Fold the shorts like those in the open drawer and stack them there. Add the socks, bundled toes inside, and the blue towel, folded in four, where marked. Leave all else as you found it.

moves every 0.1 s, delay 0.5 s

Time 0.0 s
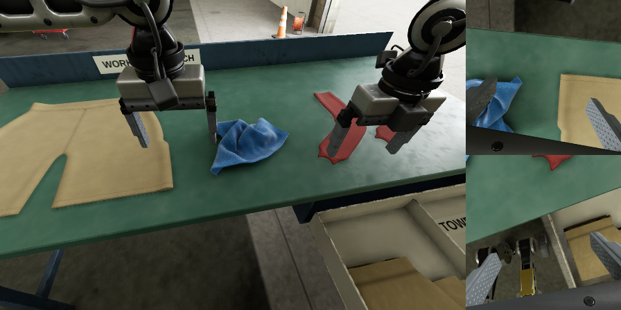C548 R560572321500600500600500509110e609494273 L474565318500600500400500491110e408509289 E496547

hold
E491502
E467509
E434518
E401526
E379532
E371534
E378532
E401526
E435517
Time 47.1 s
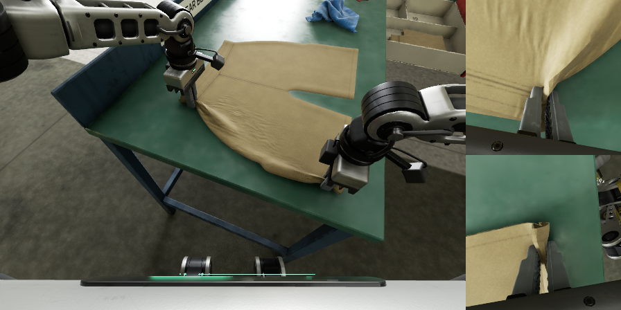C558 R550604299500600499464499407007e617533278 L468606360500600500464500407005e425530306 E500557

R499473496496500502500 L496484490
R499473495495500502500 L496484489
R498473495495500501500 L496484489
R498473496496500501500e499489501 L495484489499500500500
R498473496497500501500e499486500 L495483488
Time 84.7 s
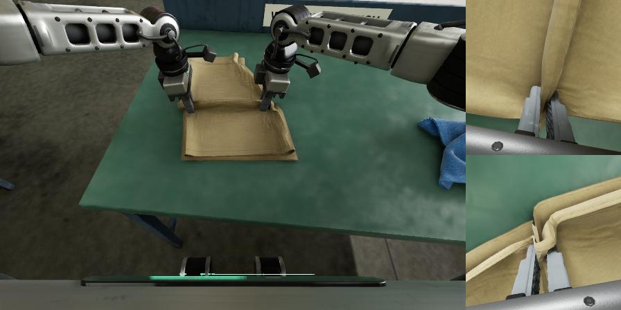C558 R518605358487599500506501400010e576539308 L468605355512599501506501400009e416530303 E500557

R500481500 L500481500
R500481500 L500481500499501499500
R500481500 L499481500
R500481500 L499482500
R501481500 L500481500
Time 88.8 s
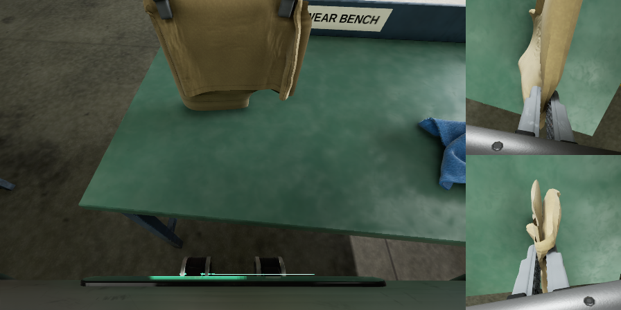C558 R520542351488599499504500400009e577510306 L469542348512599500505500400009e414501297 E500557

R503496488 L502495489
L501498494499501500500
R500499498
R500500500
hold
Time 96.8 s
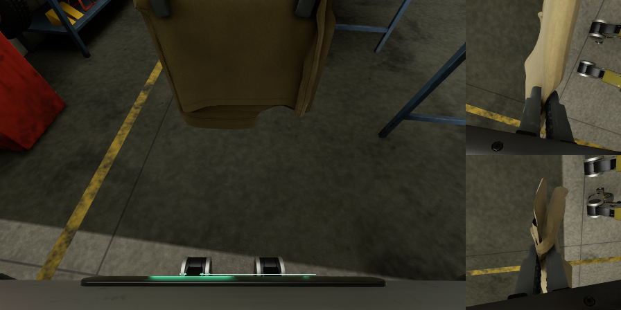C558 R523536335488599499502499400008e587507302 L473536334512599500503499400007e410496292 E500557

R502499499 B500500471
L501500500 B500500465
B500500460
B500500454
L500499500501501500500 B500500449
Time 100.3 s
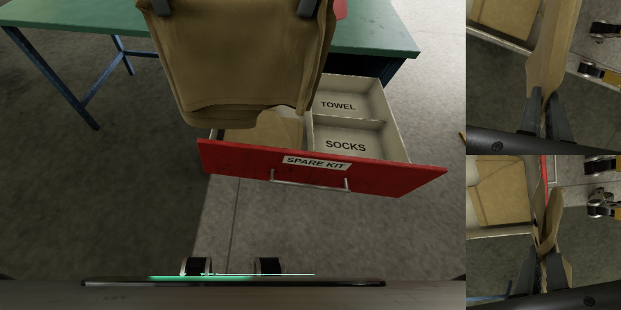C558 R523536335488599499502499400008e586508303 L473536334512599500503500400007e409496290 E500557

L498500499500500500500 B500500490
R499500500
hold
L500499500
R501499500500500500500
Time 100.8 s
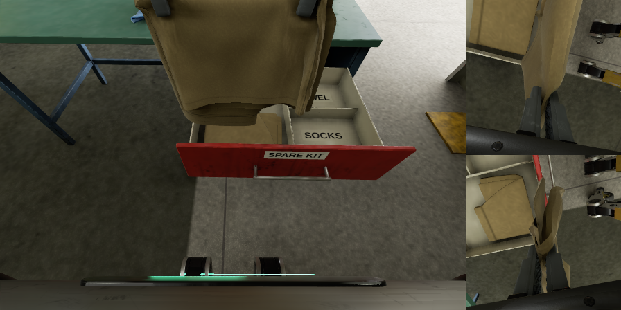C558 R523536335488599499502499400008e587507302 L473536334512599500503500400007e409496291 E500557

hold
hold
R500500500
hold
hold
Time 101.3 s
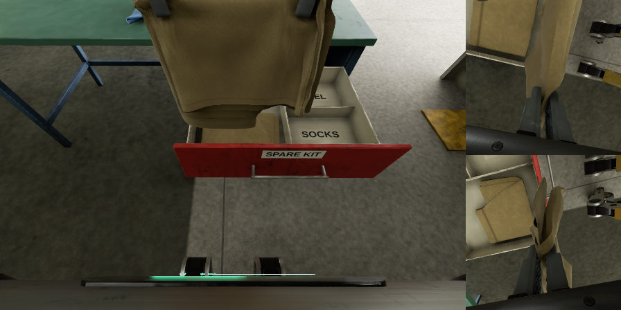C558 R523536335488599499502499400008e587507301 L473536334512599500503500400007e410496292 E500557

L500500500500500500500
R500499500
hold
hold
hold
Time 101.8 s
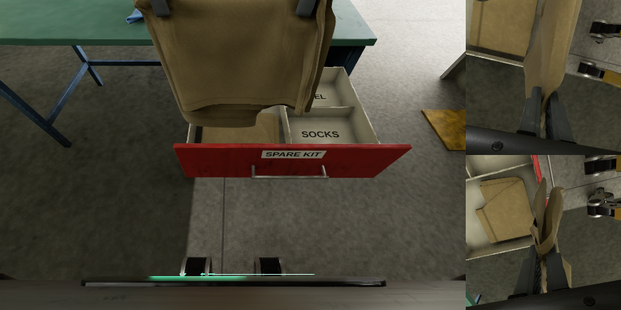C558 R523536335488599499502499400008e587507301 L473536334512599500503500400007e410496292 E500557

hold
hold
B503500500
B512500500
B526500500
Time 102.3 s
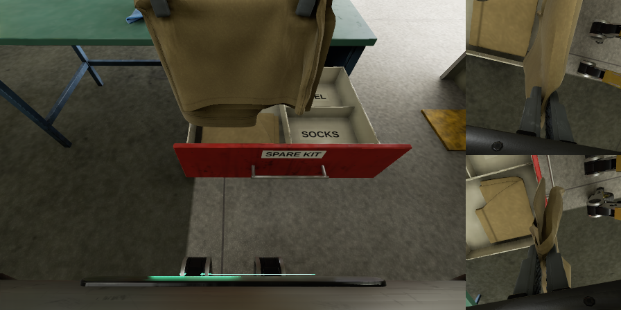C558 R523536336488599499502499400008e587507301 L473536334512599500503500400007e410496292 E500557

B540500501
B550500501
B556500501
B558500500
B556500500
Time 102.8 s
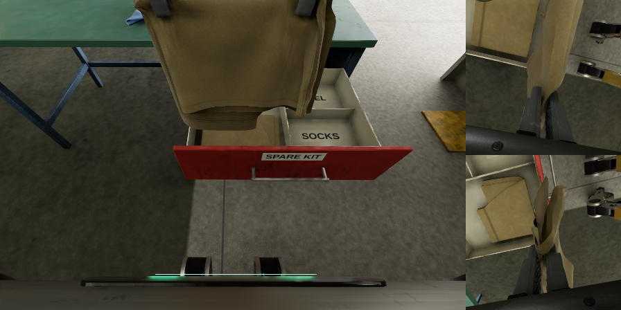C558 R523535336488599499502500400008e587507301 L473536334512599500503500400007e410496291 E500557

B550500501
B541500501
B528500500
L500498498 B514500500
hold
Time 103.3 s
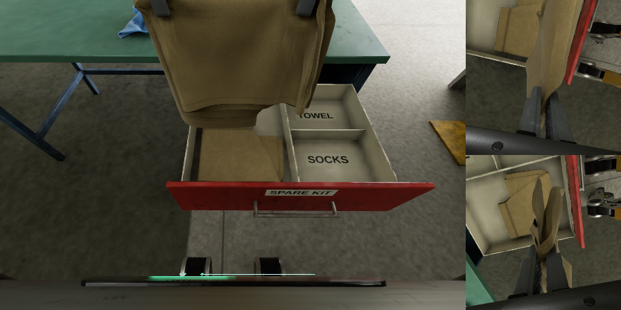C558 R523536336488599499502499400008e587507298 L473536334512599500503499400007e410496288 E500557

hold
hold
hold
hold
hold
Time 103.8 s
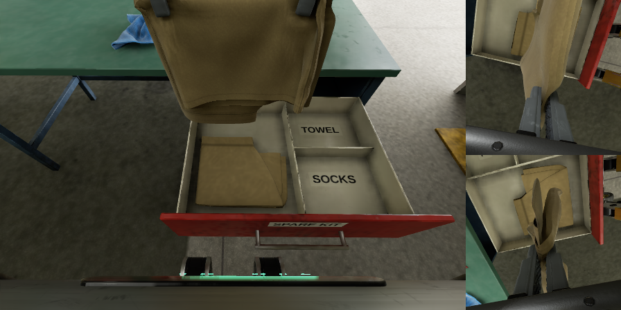C558 R523536335488599499502499400008e587507301 L473536334512599500503499400007e410496291 E500557

hold
hold
R501502506e499496499 L501502506
R501505513e498494499 L501505513
R502508519e495498502 L502509519
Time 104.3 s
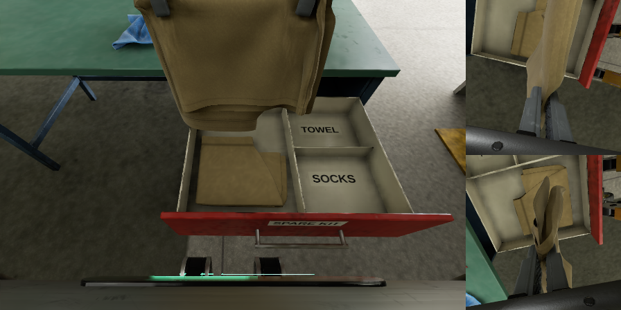C558 R523536335488599499502499400008e587507301 L473536334512599500503500400007e410496292 E500557

R503510522e493503504 L502511523
R503512523 L503512524
R502513523 L502512524501501500500
R502514522 L502513522
R502514521 L502514521
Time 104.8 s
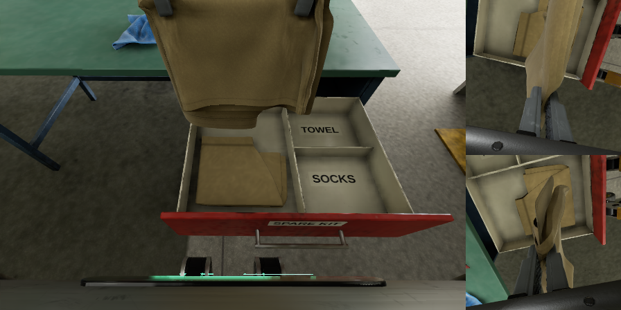C558 R523537339488599499502499400008e586506301 L473537338512599500503500400007e411497293 E500557

R502514520501501500500 L502515520
R502516518 L501516519
R502516517 L501516517
R501516516 L501516516500501500500
R501517514 L501516514
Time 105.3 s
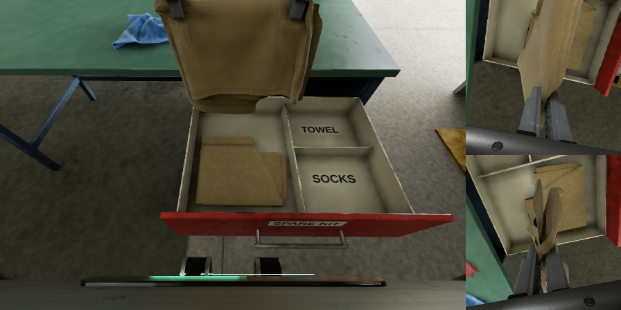C558 R524545353488599499502499400008e580509305 L474545352512599500502500400007e420502299 E500557

R501518513 L501517513
R501519512 L500519513
R500519512 L500520513
R501521512 L500521512
R501522512 L501521511
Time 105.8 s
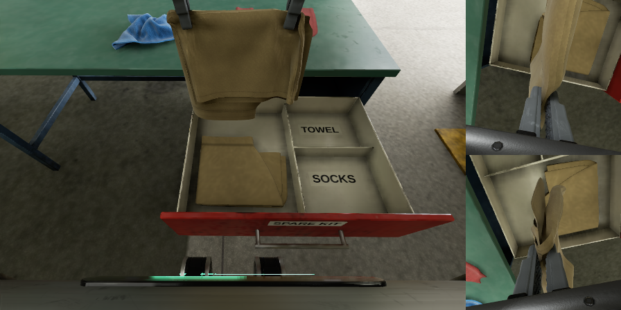C558 R525553362488599499502500400008e576513307 L475554361512599500502499400007e425506303 E500557

R500523510 L500522510
R500523509 L500523509
R501524509 L500524509
R501524508 L500525508
R500522506 L500523506
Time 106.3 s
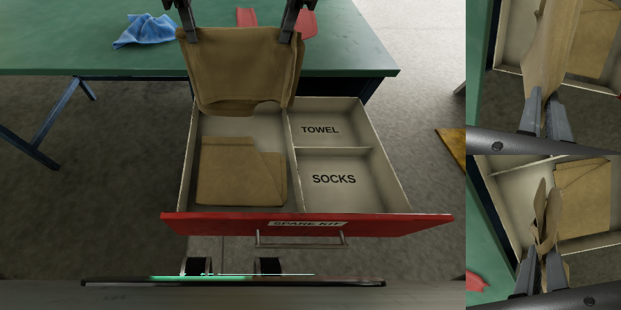C558 R525565369488599499502500400008e572518309 L475565368512599500502499400007e431513306 E500557

R500519505 L500519504
R500514503 L500514503
R500510502 L500510502
R501505501 L500504501
hold
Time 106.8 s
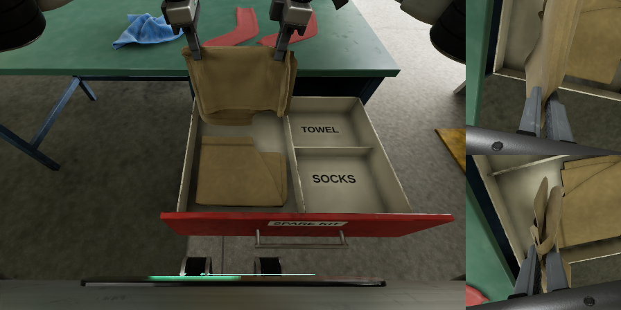C558 R525578373488599499502500400008e567525310 L475578373512599500502499400007e436521308 E500557

R500499500
hold
hold
hold
hold
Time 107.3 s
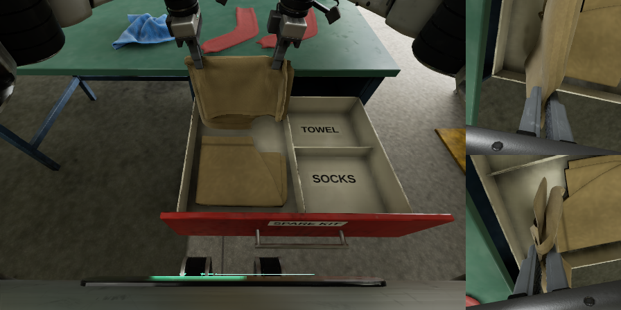C558 R525584375488599500502500400008e564529311 L475584374512599500502500400007e439525308 E500557

R500499499 L500499499
hold
hold
hold
hold
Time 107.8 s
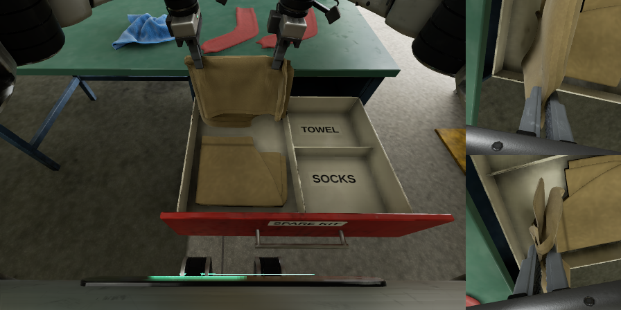C558 R525584375488599500502500400008e564529311 L475584374512599500502500400007e439525308 E500557

hold
hold
hold
hold
hold
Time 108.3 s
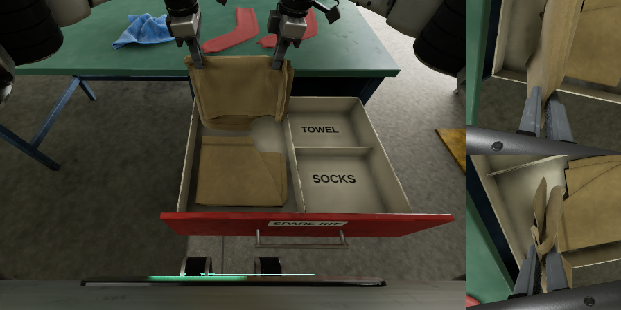C558 R525584375488599500502500400008e564528311 L475584374512599500502500400007e438525308 E500557

hold
hold
hold
hold
R501502507504500500500 L500502506504500500500
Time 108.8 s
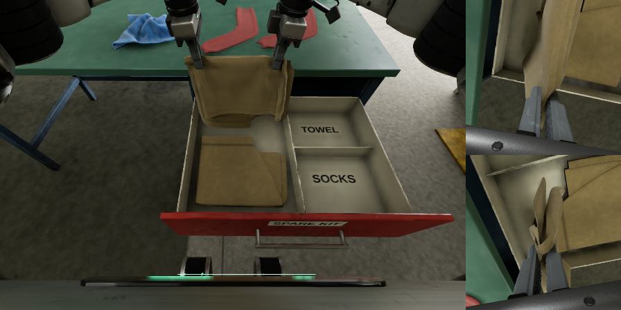C558 R525584375488599500502500400008e564528311 L475584374512599500502500400007e438525308 E500557

R501505514507500500500 L500506513508500500500
R501509518510501501500 L500509518511500499500
R500511520513501501500 L499511520513500499500
R501513517515501500500 L499512518515499500500
R501513513514501500500 L500513514514499500500
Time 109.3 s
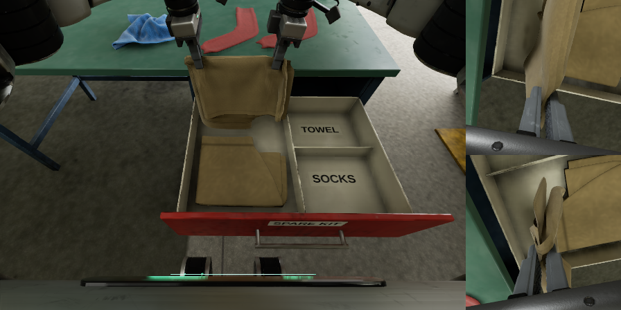C558 R525584375488599501502501400008e564528311 L475584374512599501502501400007e438525308 E500557

R501513506510501500500 L500514506510500500500
R500515500506501500500 L500515500506500500500
R500517496 L499517496503500500500e493502499
R501518493 L500518492
R500518490501500500500 L500517490
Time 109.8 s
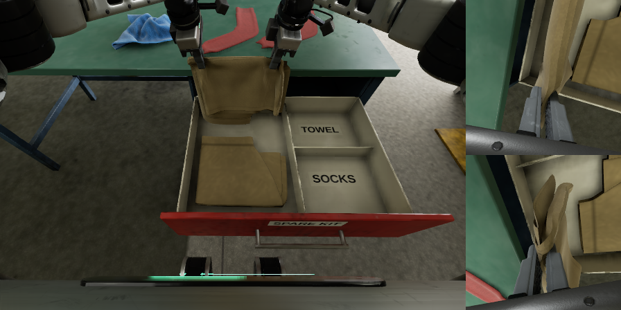C558 R525590384487597523501523403008e568531310 L475590383512596524503524403007e435527308 E500557

R500516489 L499517489
R500515489 L499516489
R500516488 L500515488
R501515487 L500515487
R501514486 L500514486
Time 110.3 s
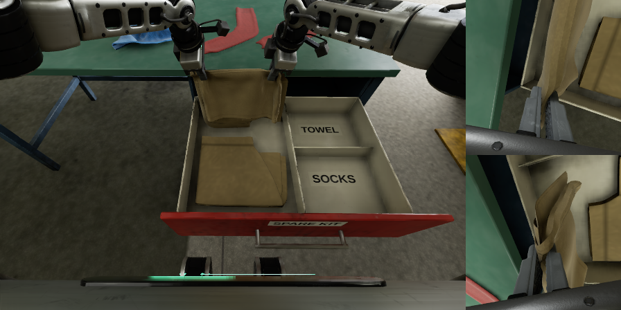C558 R525600383487594530500531405008e573536309 L475600382511594531503531405007e430529307 E500557

R501512485 L500513485
R500511484 L500511485
R500509484 L500509484
R500507484 L500507483
R501506483 L500506483
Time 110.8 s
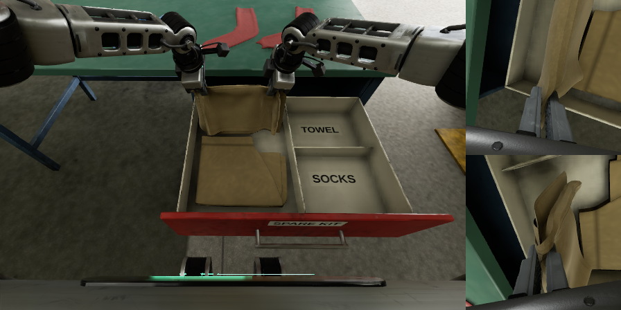C558 R525608376487594531500531405008e578539307 L475609375512594531503531405007e426531306 E500557

R501506482 L500506482
R500506481 L499505482
R500505481e509498496 L500504482
R501503483 L500503483
R500501486 L500502485
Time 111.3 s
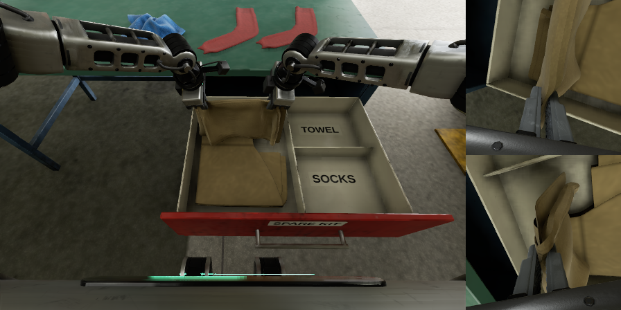C558 R525614368487594531500531405008e583541305 L475614366512594531503531405007e422532305 E500557

R500501489 L500501488
R501501491 L500500492
L500500496
L499500499
hold
